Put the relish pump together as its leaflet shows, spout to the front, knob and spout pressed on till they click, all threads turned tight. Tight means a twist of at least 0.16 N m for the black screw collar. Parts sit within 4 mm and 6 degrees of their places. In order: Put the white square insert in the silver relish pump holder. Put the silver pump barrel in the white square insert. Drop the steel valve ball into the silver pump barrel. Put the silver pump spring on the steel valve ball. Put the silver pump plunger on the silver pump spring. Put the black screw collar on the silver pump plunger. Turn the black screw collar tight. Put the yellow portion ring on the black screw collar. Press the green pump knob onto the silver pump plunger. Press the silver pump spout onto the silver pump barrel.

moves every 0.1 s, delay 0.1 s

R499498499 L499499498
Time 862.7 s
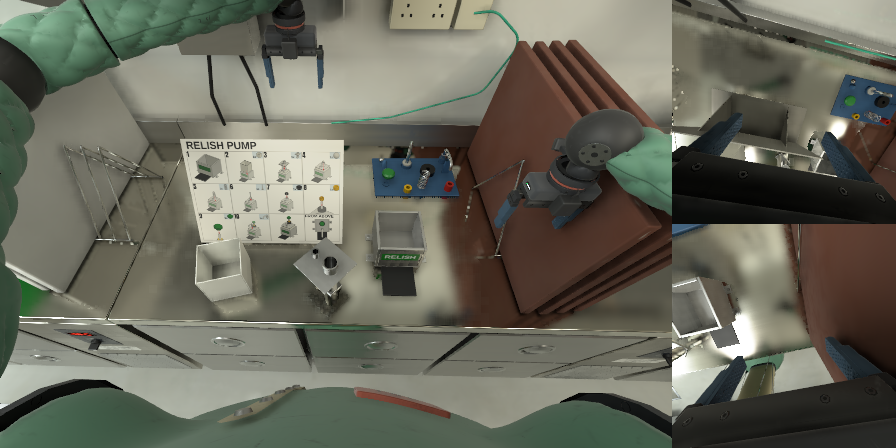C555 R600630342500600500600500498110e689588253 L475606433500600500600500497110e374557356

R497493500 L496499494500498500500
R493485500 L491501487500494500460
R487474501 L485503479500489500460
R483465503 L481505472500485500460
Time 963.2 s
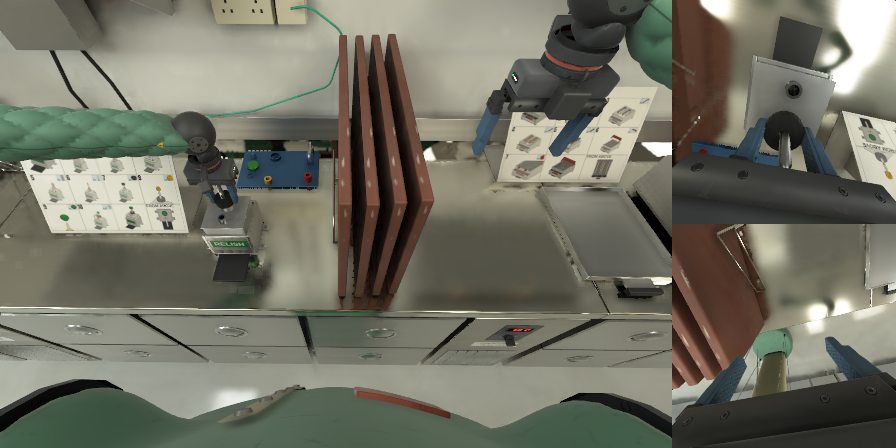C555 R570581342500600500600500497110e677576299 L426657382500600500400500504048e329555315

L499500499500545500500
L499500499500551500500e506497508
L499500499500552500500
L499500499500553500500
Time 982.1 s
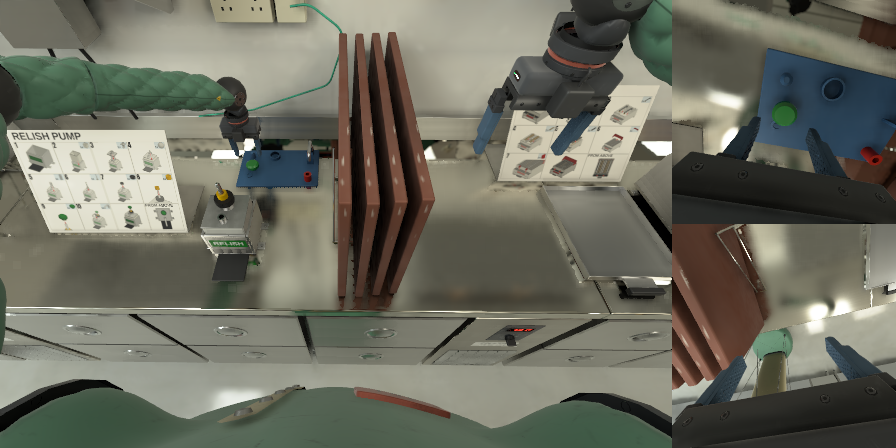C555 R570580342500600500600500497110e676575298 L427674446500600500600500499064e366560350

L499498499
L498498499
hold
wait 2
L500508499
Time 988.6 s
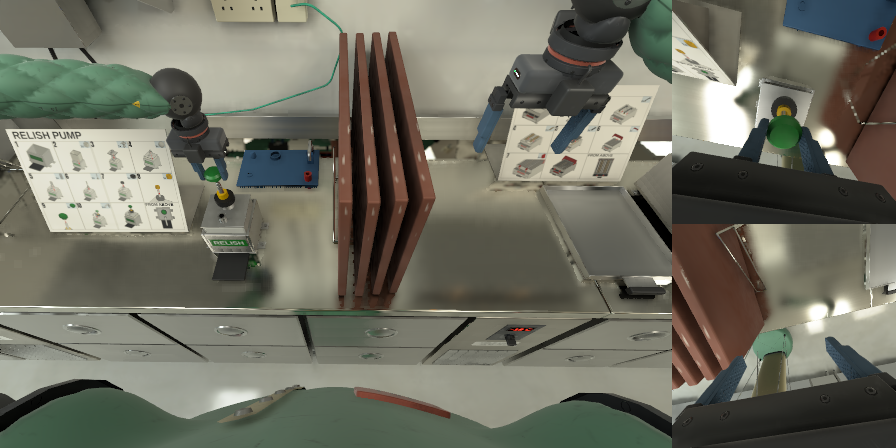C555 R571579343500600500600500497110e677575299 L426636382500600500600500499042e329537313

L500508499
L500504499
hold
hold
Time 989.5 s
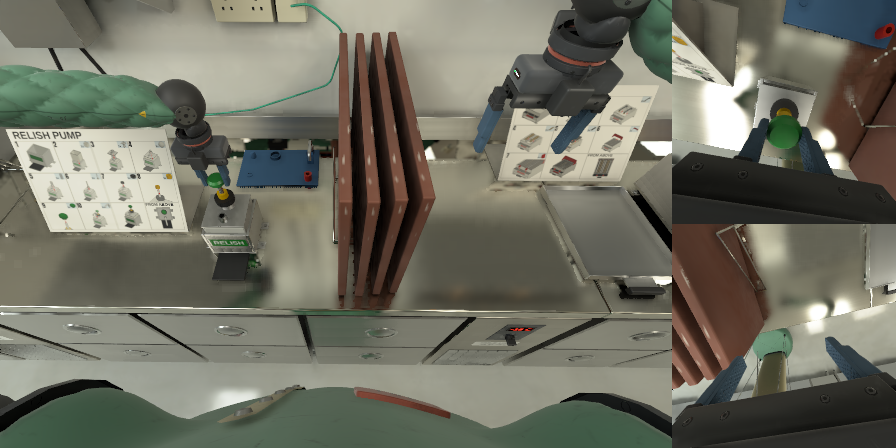C555 R571579343500600500600500497110e677575299 L426640382500600500600500499042e329539315

L500510498
hold
hold
L499505499e503500505
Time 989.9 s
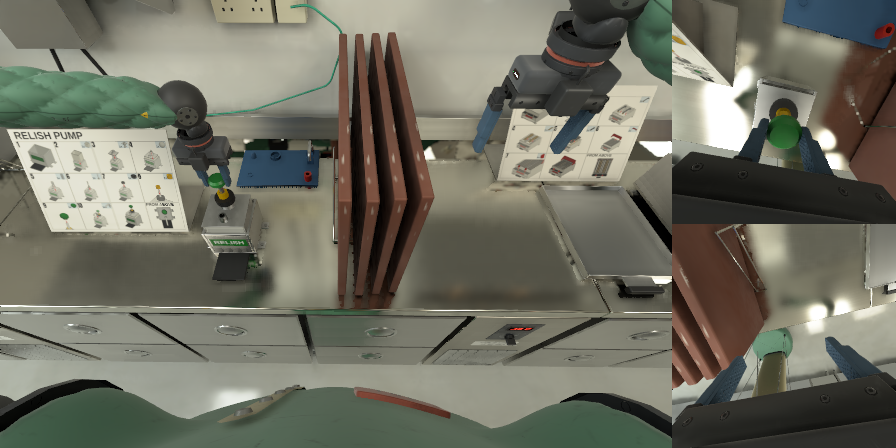C555 R570579343500600500600500497110e676575300 L426641383500600500600500499042e329540316

L499501498500500499514e502498503
L500500498
L500500498501500500500
hold
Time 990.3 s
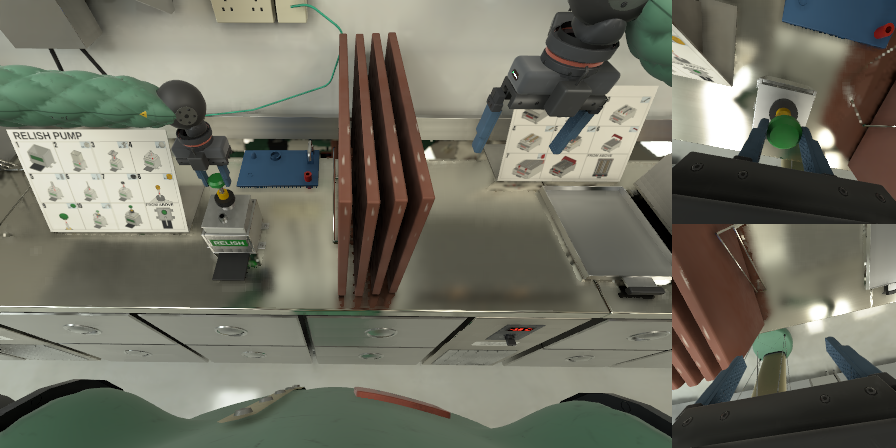C555 R570580343500600500600500497110e676575299 L426641382501600499600499499044e329539315

L500496498
L500487498
L501479500
L505479506
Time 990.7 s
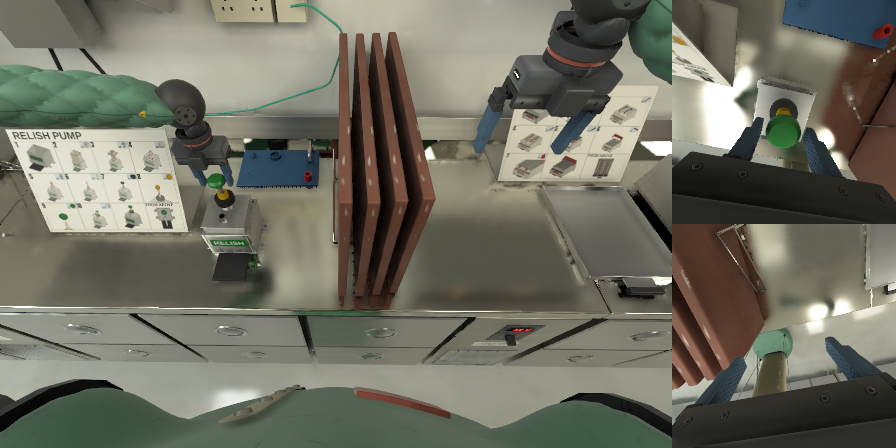C555 R571579342500600500600500497110e677575299 L426639382500600500600500499056e329538314

L510484515500500500479
L517491526
L521500534e530497537
L524507538e534500540
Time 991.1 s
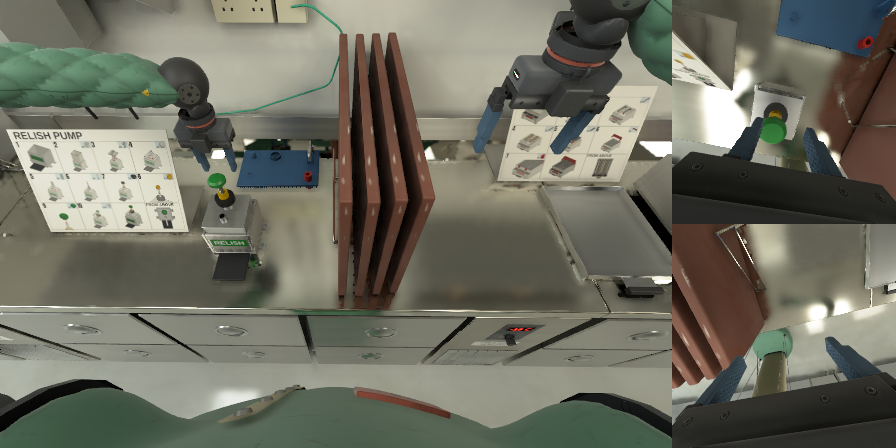C555 R571579343500600500600500497110e677575300 L431633389501600500600499499051e333536319

L525509540e535504539
L526511540501499500500e539507540
L526511540501499500500
L525512539
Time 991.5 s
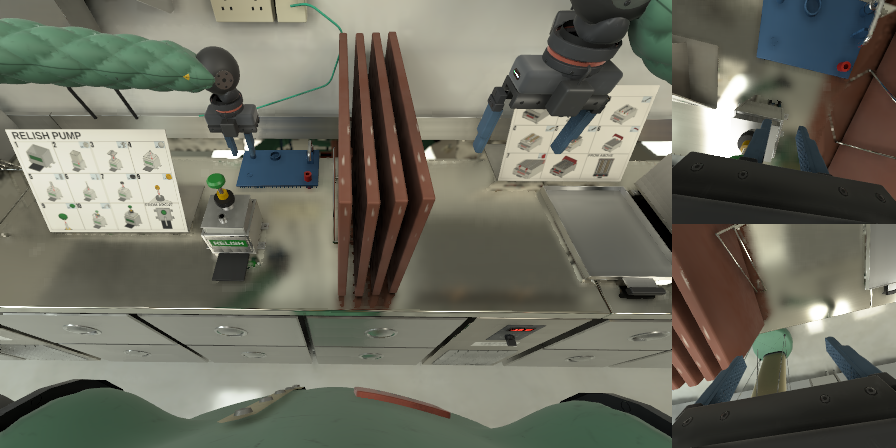C555 R570579342500600500600500497110e676575299 L442637406500600500600500499035e347536334

L525512540
L524513540501499500500
L524514541e544516531
L524515541e548517531
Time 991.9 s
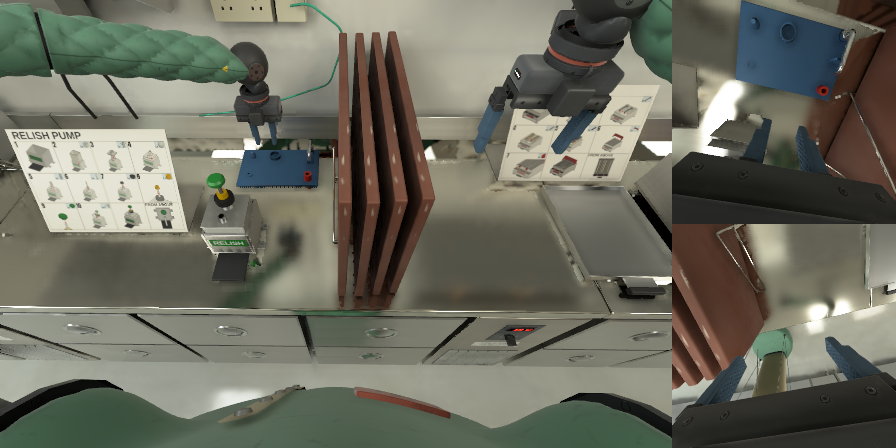C555 R570579342500600500600500497110e676575299 L453643425500600500600500500035e362541348

L524514540
L523515539501499500500
L523515540
L523517539
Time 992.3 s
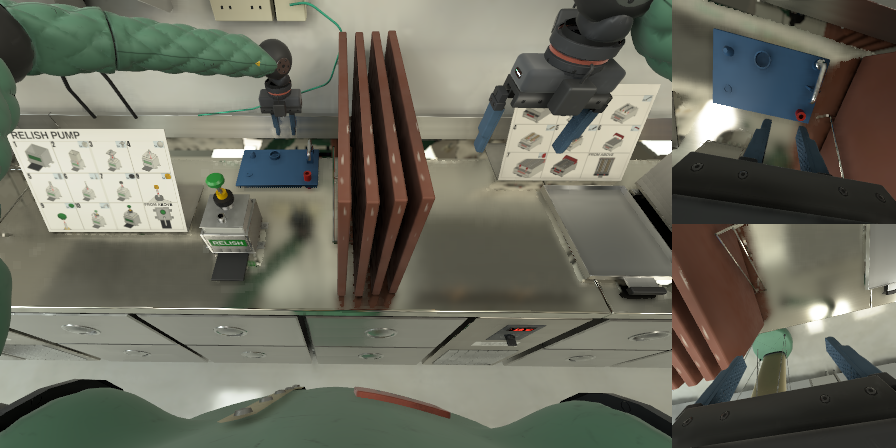C555 R570579342500600500600500497110e676575298 L464650443500600500600500501035e380547358

L522518537
L518521531501499500500
L514524524
L507522514e536525507
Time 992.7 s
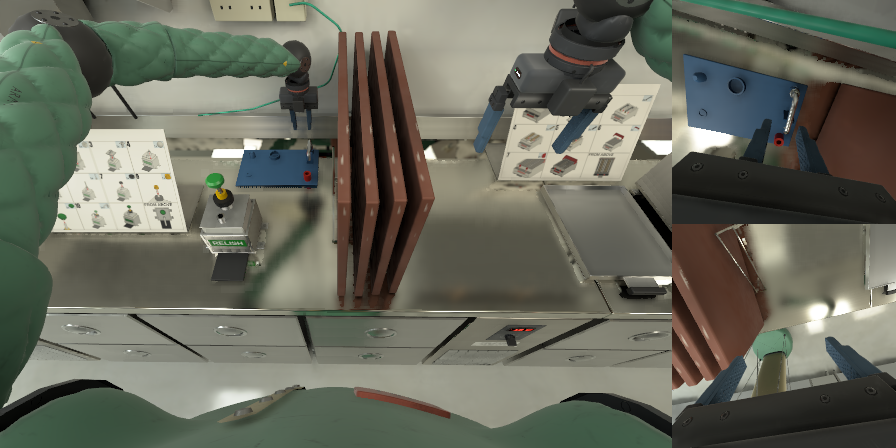C555 R570579342500600500600500497110e676575298 L474658459500600499600500502035e400557365

L501517505e524518503
L498508499
hold
hold
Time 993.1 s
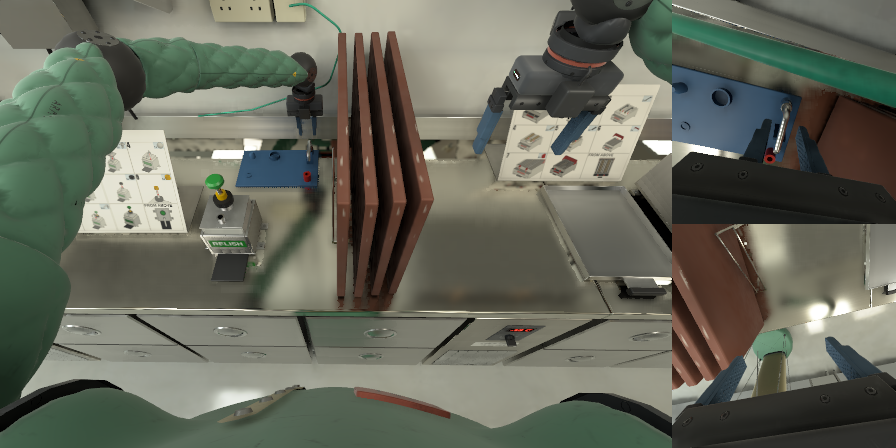C555 R570580341500600500600500497110e675575298 L476667463500600500600500502035e406563366

hold
hold
hold
L498499499
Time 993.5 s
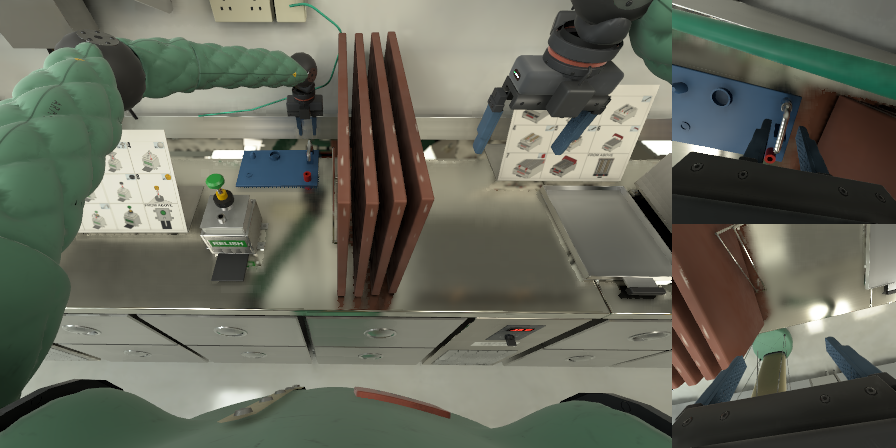C555 R570579342500600500600500497110e676575298 L476667463500600500600500502035e406563367

L497498499
hold
hold
hold
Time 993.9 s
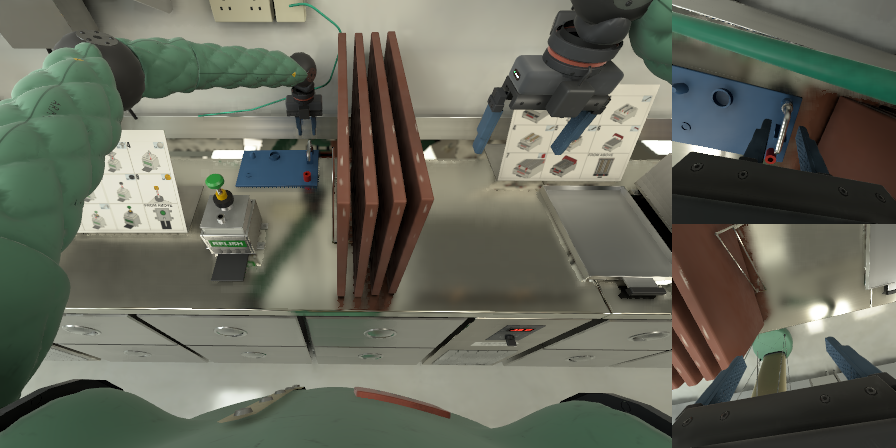C555 R570579342500600500600500497110e676575298 L476667463500600500600500502035e406563367

hold
hold
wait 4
L500506500500501500500
L501515501500502500500
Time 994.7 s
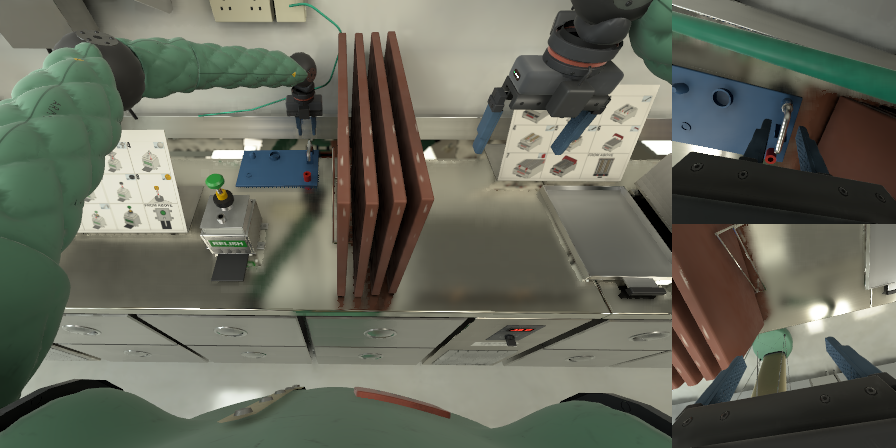C555 R570579342500600500600500497110e676575298 L476667463500600500600500502035e406563367

L502522501500502500500
L502524500
L500520499
L498513498
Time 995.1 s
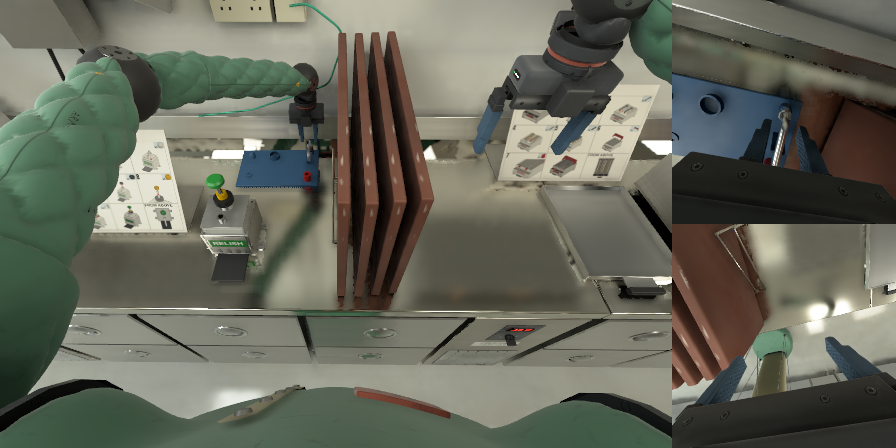C555 R570580342500600500600500497110e676575298 L477676464500600500600500500035e411569367

L498506498
hold
hold
L500498499500500500465
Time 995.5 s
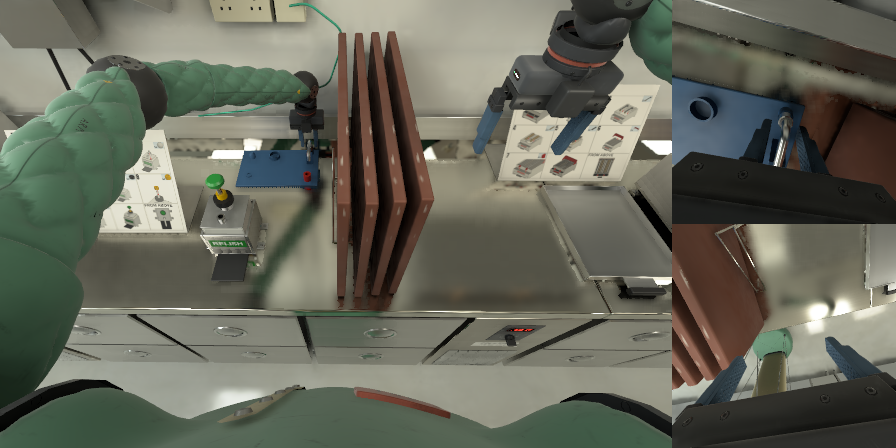C555 R570579341500600500600500497110e676575298 L477680464500600500600500500035e411572367

hold
hold
hold
hold
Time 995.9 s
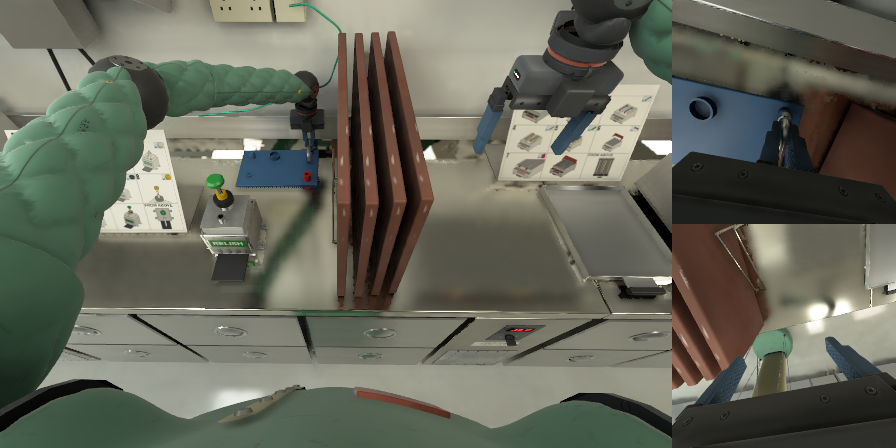C555 R570580342500600500600500497110e676575298 L477680464500600500600500500012e412572367

hold
L498487498
L496476497
L490469491
L483469483
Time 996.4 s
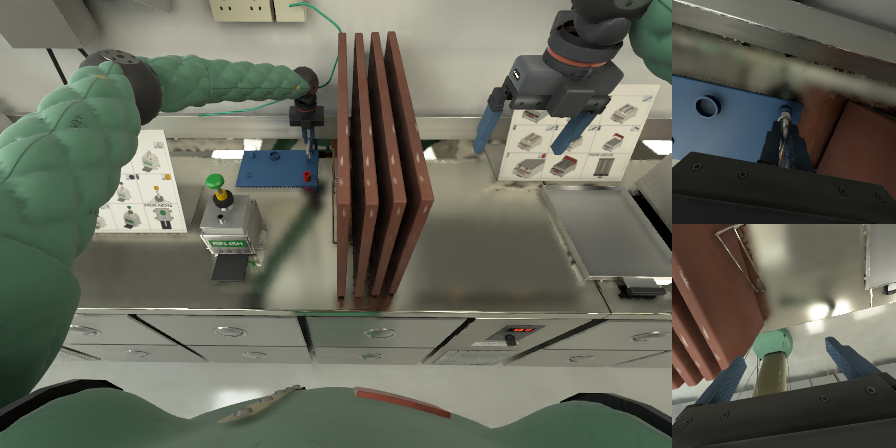C555 R570580342500600500600500497110e675575298 L476675464500600500600500500011e409569366

L474470475
L468474468e463480489
L466476464
L468477463
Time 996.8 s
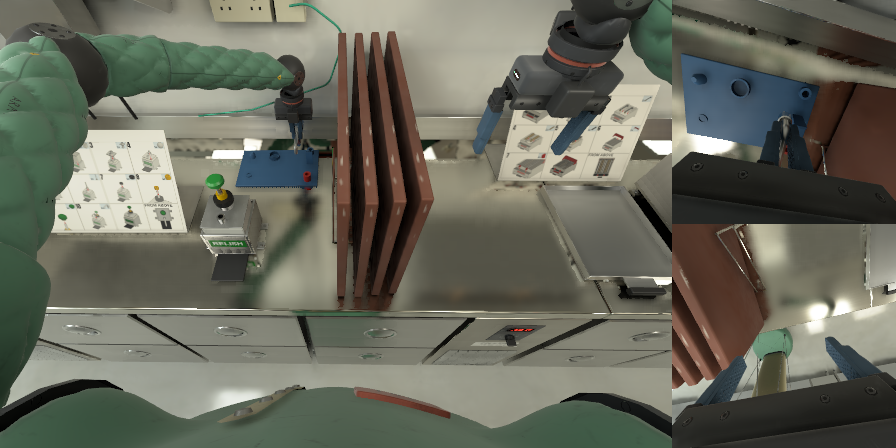C555 R570580341500600500600500497110e676575298 L466664454500600501600500500011e391557362

L471476462499501500500
L475474462
L479472460
L481471458e472483482
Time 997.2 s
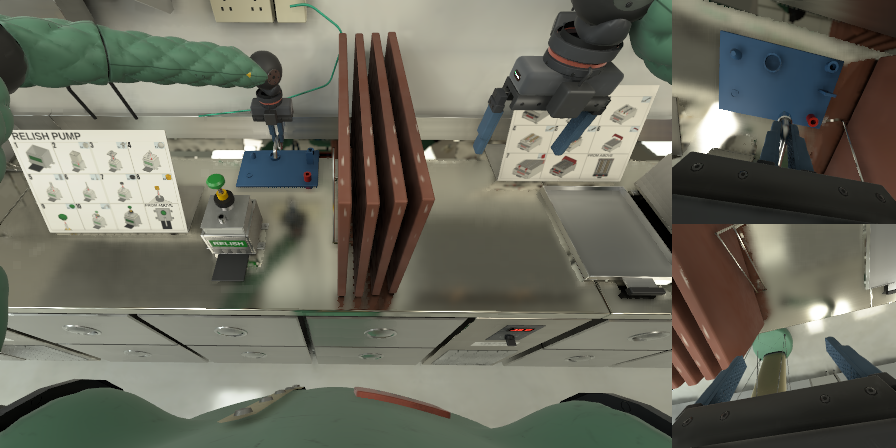C555 R570580342500600500600500497110e676575298 L455653438500600501600500499011e372548354

L483470457e472481480
L484471457
L483472457
L481474455
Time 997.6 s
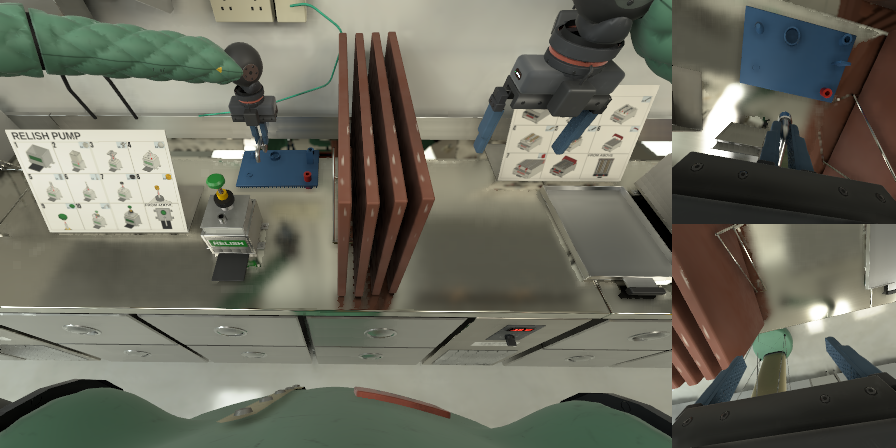C555 R570580342500600500600500497110e676575298 L447641420500600501600500499011e357539343

L481474455
L481475456500501500500e475490474
L481476457e477490474
L481475455e474493470
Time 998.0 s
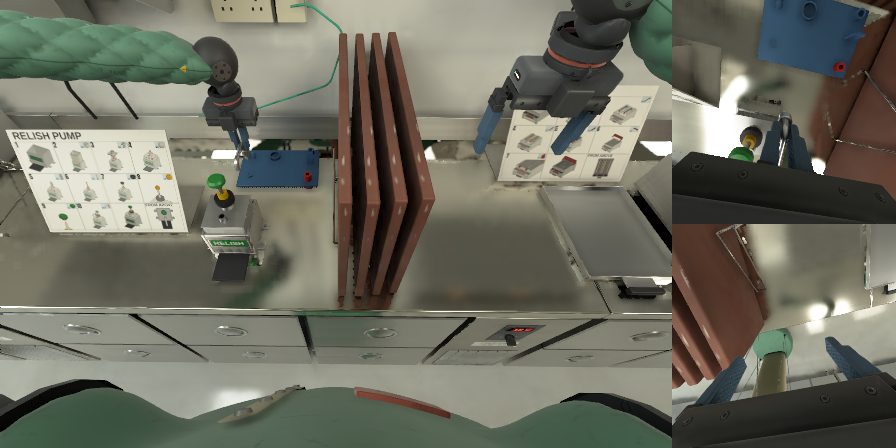C555 R571579342500600500600500497110e677575299 L440630402500600501600500498011e343533330

L481476455e476496470
L480478457e478497470
L481480460
L484484464
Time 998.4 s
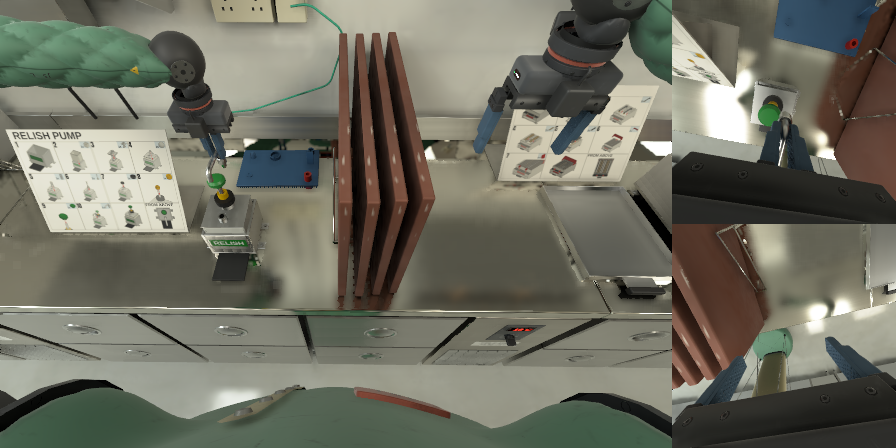C555 R570579342500600500600500497110e677575299 L431620383500600502600500498011e330530314

L487495470
L490509478499500500500
L494526487e500509501
L497538494e505511510
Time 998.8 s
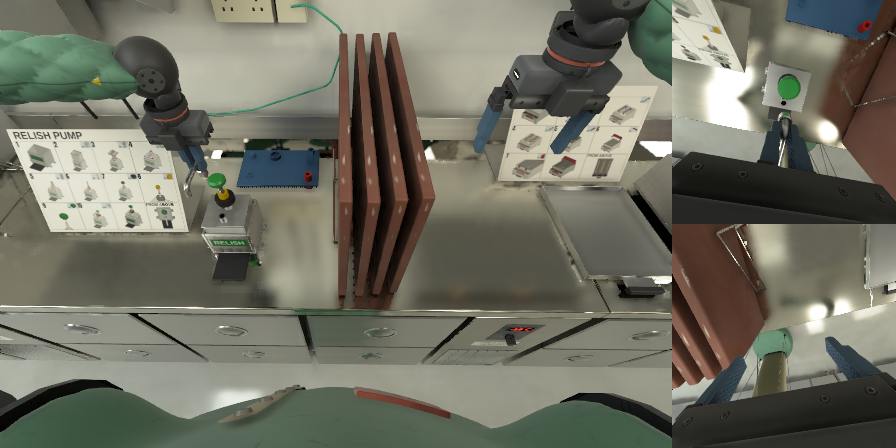C555 R571579343500600500600500497110e677575300 L426618371500600501600500498011e322533303

L499543497e506513514
L500540498
L500530497
L500519497
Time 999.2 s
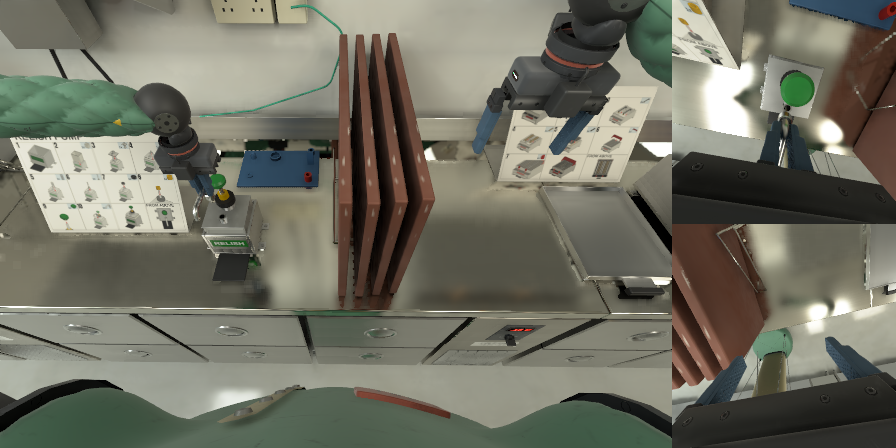C555 R571580343500600500600500497110e677575299 L425637369500600500600500498011e323539306

L500509498
hold
hold
hold
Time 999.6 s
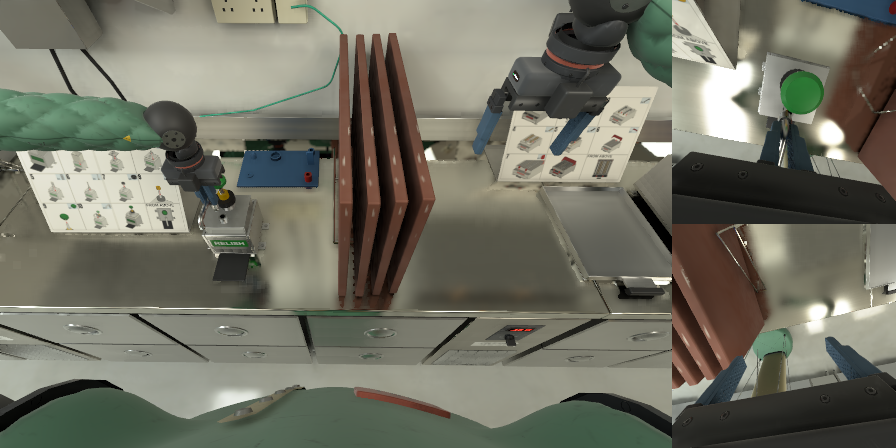C555 R571580342500600500600500497110e677575299 L425643369500600500600500498011e324541307

hold
hold
L501498499
hold
hold
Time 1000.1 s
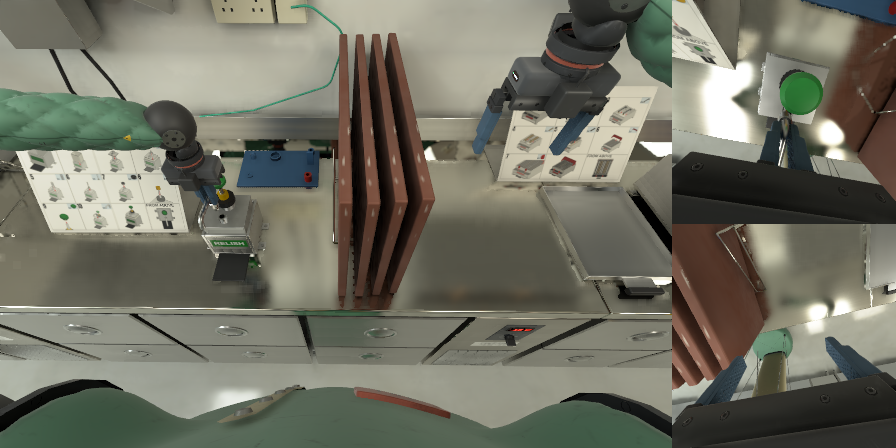C555 R571580343500600500600500497110e677575299 L425643369500600500600500498011e324541307

hold
hold
L501499499
hold
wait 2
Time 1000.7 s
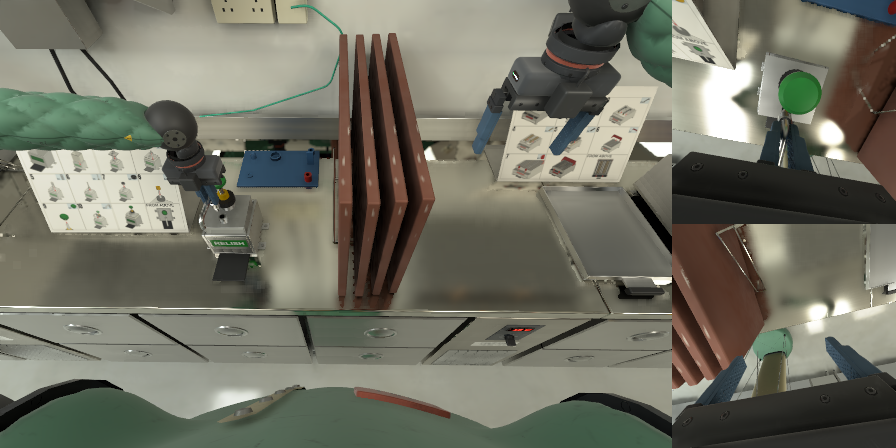C555 R571580343500600500600500497110e677575299 L425643369500600500600500498011e324541307

L502504497
L504509495
L503510496
L502508498
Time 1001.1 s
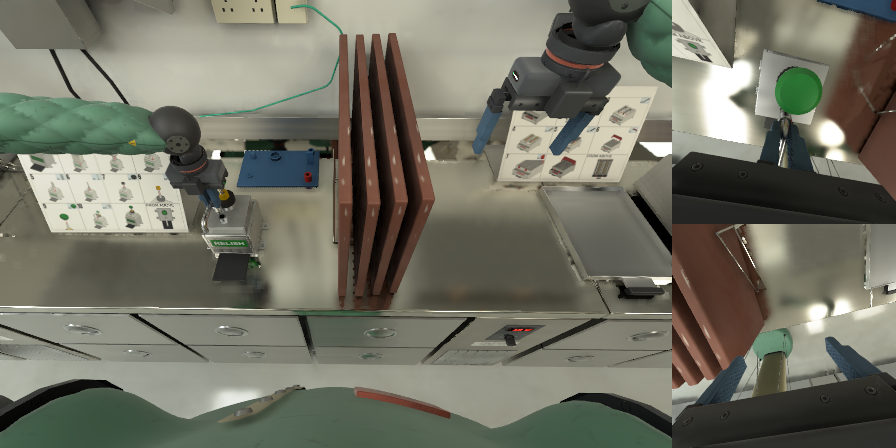C555 R571580343500600500600500497110e677575299 L426646368500600500600500498011e325543308

L501507498
L500505498
L500503498
L500500499
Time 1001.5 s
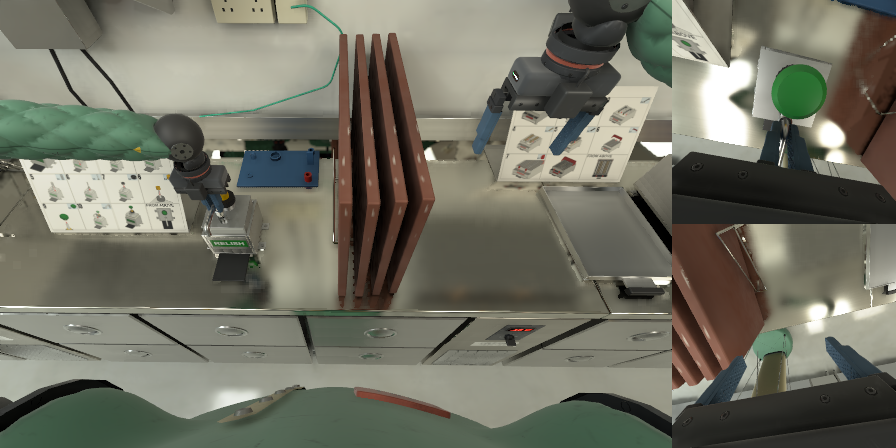C555 R571580343500600500600500497110e677575299 L426649368500600500600500498011e325544309

hold
hold
L500501499
L500505499e505500508
L500506499
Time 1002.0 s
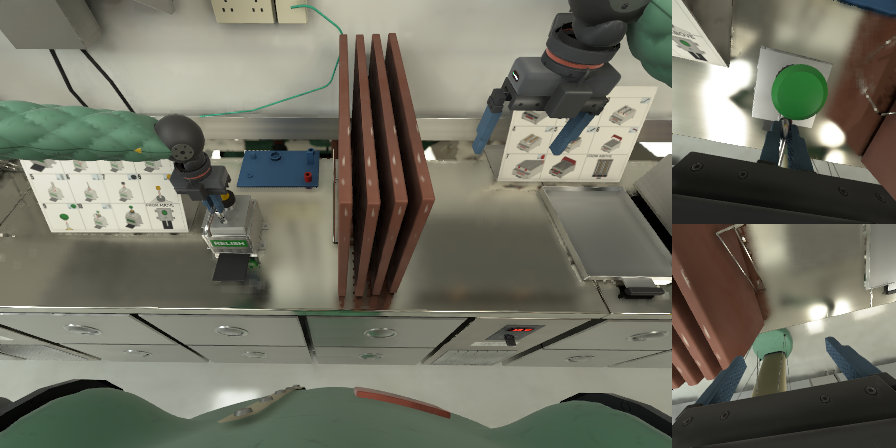C555 R571580343500600500600500497110e677575299 L426649368500600500600500498011e325544309

L500505499
L500506499
L500508499
hold
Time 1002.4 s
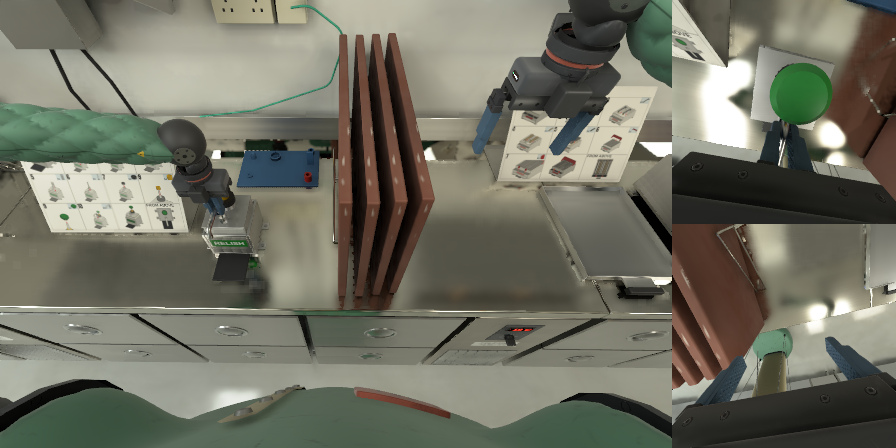C555 R570580343500600500600500497110e677575299 L426652368500600501600500498011e326544311

hold
hold
hold
L500503499
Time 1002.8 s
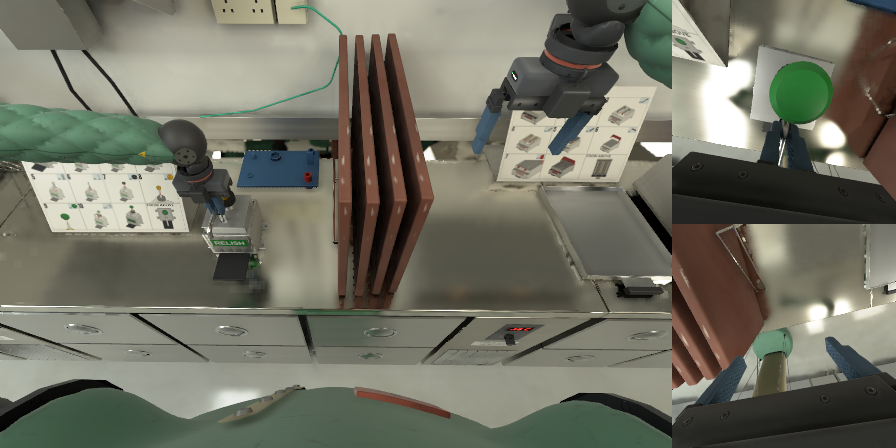C555 R570580343500600500600500497110e676576300 L426652369500600501600500498011e326545312

L500500499499500500519
hold
L500500499500500500500
hold
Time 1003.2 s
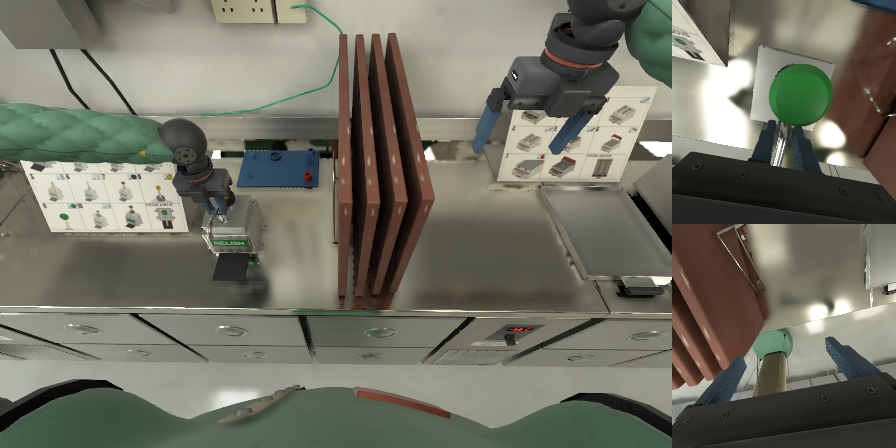C555 R571580343500600500600500497110e677576299 L426652368500600500600500498031e326545311

L500495497
L500489497
L500481498500500500540
L500472499e500488499
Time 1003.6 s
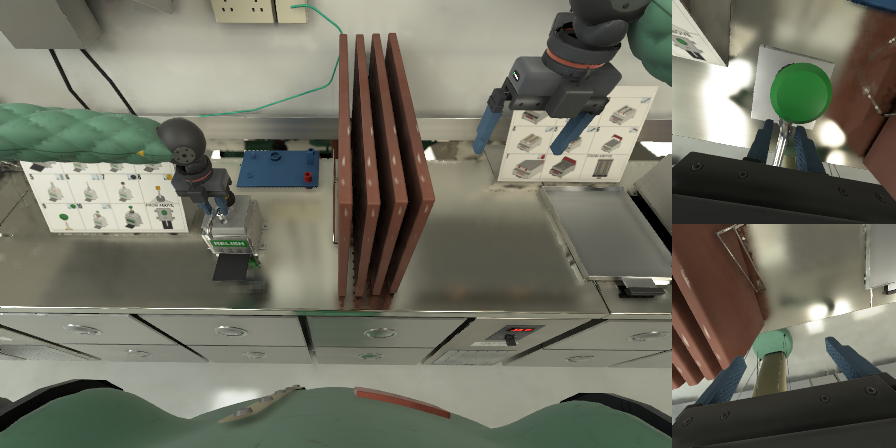C555 R571580342500600500600500497110e677575299 L426650367500600500600500498030e326544310

L500465500
L501460499
L501457498
L500460499
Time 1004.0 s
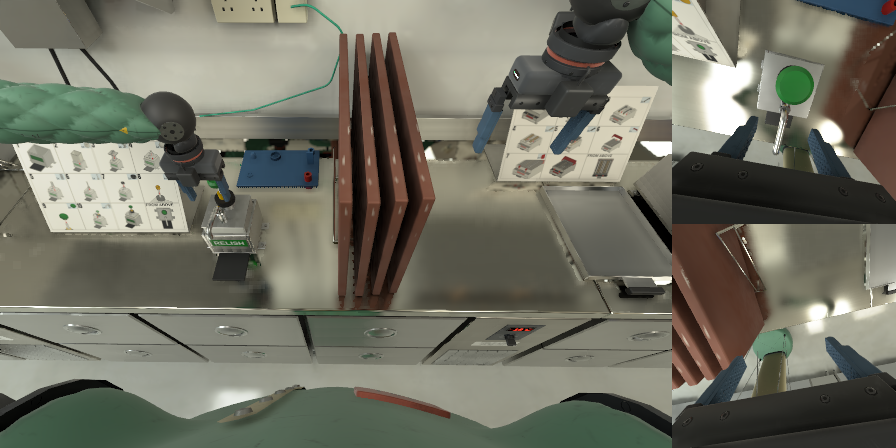C555 R571580343500600500600500497110e677575299 L426636368500600500600500498070e324539306

L500467499e502487500
L500475499
L501482499
L500491499
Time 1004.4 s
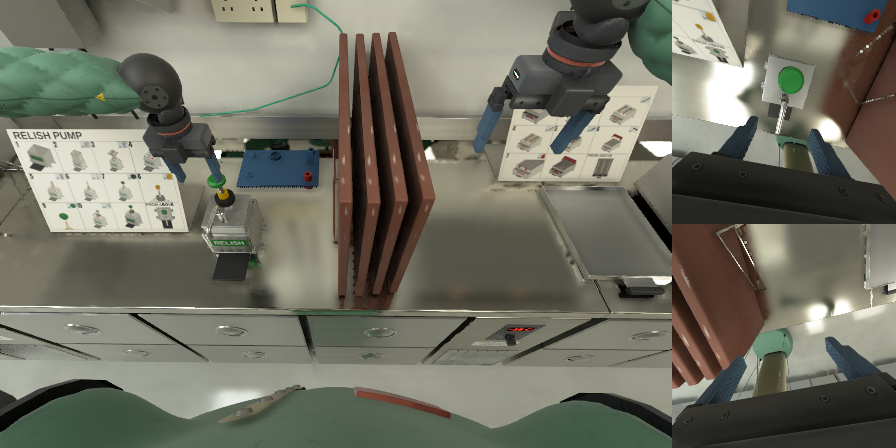C555 R571579343500600500600500497110e677575299 L426621368500600500600500498070e322533303

L500497499
hold
hold
hold
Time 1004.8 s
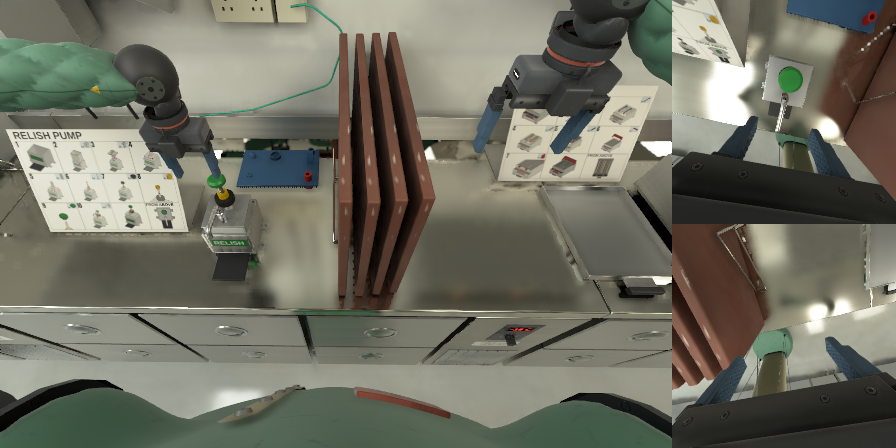C555 R571579343500600500600500497110e677575299 L426619368500600500600500498070e322533302

hold
hold
L500499498
hold
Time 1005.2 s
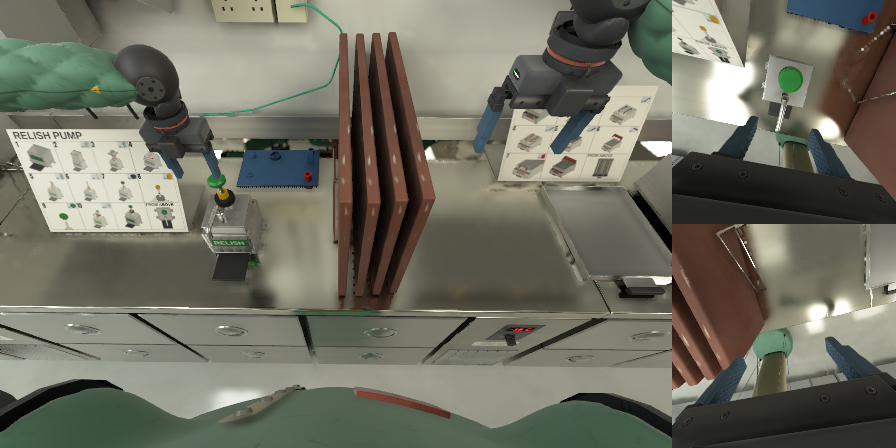C555 R571579343500600500600500497110e677575299 L426619368500600500600500498070e322533302

hold
hold
hold
hold
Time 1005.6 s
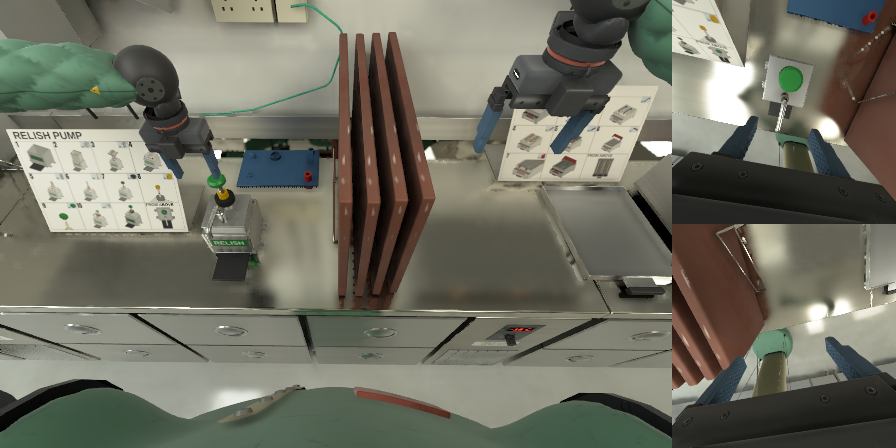C555 R571579343500600500600500497110e677575299 L426619368500600500600500498070e322533302

done
